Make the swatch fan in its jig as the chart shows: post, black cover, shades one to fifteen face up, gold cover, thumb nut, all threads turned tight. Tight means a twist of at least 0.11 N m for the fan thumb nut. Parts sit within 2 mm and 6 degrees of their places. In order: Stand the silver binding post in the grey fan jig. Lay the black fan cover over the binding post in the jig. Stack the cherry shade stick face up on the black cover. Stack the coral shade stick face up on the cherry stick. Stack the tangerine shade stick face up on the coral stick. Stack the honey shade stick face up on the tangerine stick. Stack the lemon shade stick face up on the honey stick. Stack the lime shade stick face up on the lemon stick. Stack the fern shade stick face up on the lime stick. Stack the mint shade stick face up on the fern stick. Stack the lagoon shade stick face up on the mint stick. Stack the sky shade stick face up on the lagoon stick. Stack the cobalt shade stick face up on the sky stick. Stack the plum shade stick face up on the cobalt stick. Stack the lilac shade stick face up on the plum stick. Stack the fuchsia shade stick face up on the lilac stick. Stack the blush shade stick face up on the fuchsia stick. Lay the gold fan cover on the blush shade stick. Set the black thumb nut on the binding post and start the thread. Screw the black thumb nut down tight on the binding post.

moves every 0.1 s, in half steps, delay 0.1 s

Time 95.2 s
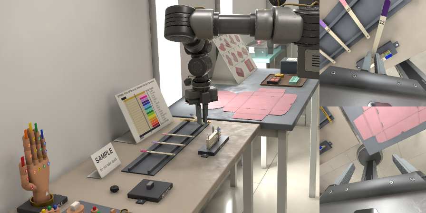C516 R612593758500600500561500579110e649485792 L530644690500600500599500516011e511545638

L516502416500578500500
L512502431500564500500e502496441
L508502451498546501500
L505502475498528501500
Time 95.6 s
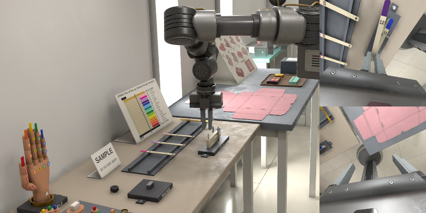C516 R612593758500600500561500579110e649485792 L533644674500600501594500467011e512545626

L503508491
L501510497
hold
hold
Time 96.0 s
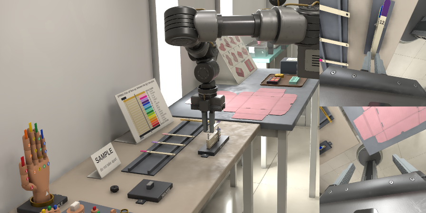C516 R612593758500600500561500579110e649485792 L534646672500600500591500459011e512546625

hold
hold
L501502502
L501506502
L500510500
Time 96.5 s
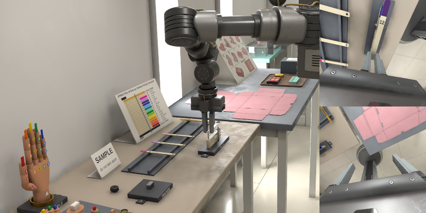C516 R612593758500600500561500579110e649485792 L534646672500600500591500459011e512546625

L500510500
L500508500
hold
hold
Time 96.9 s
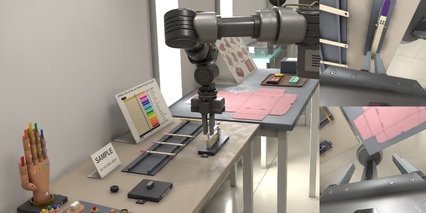C516 R612593758500600500561500579110e649485792 L534648672500600500591500459011e511547625

hold
L500508500
L499516498
L499520498
L500518500500500500510
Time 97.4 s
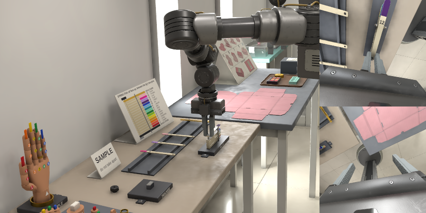C516 R612593758500600500561500579110e649485792 L533650672500600500591500459011e511549626

hold
hold
hold
hold
